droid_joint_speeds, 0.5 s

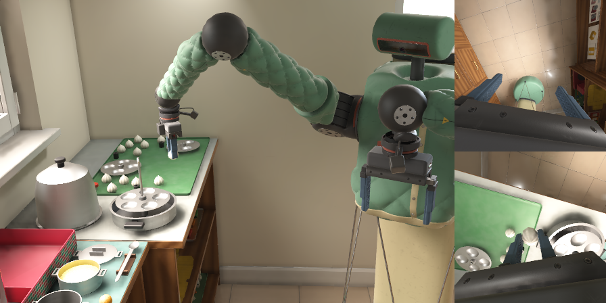R joints 127 9 100 125 -114 -58 -89, 294 -748 152, 0 0 -100, 58 82 0, 30. L joints 112 42 -91 110 110 -97 69, 685 132 323, 0 0 -100, 0 -100 0, 110. Torso joints 529. Base. Camera 1647 388 830, -77 -52 -36, -54 84 -5

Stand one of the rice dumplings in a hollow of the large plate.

[0.00, -0.22, -0.13, -0.17, -0.19, -0.29, 0.31, 0.73, 0.00, 0.00, 0.00, 0.00, 0.00, 0.00, 0.00, 0.00, 0.002, 0.000, 0.000, 0.000]
